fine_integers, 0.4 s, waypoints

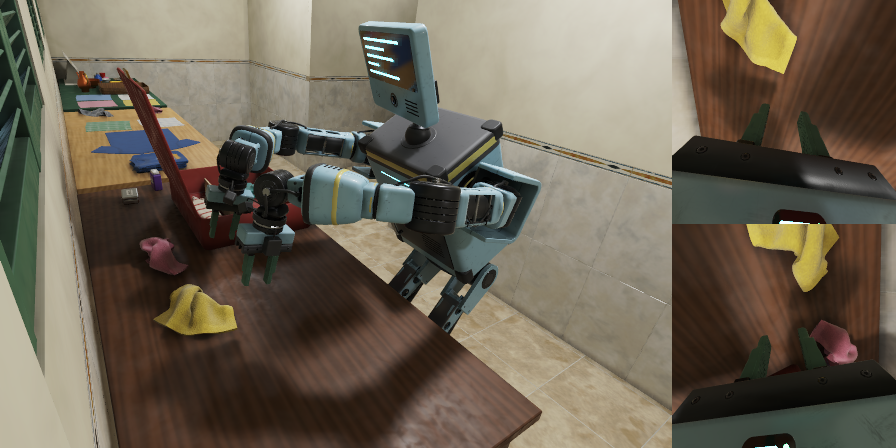R 661 -111 149, 23 -4 -97, 96 -16 24, 39. L 659 120 149, 23 1 -97, -97 0 -23, 41. Base. Camera 919 802 654, -50 -74 -45, -85 53 6
66123,-11070,14903,22462,19098,2255,3926,65883,11967,14922,-21012,20914,-2292,4050,0,0,0

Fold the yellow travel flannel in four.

66220,-11104,14912,22478,19097,2249,3926,65997,11945,14906,-21010,20924,-2289,4050,5738,99,0
